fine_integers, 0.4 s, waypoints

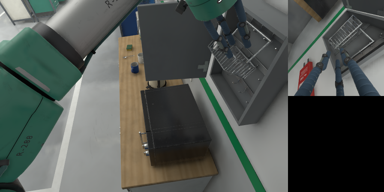R 708 476 1761, 56 -3 -83, 5 100 -1, 39. Camera 437 89 2034, 1 68 -74, 99 -11 -9
70830,47640,176058,563,25467,-258,3917

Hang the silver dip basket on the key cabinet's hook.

63692,47744,176794,48,23163,-90,7918
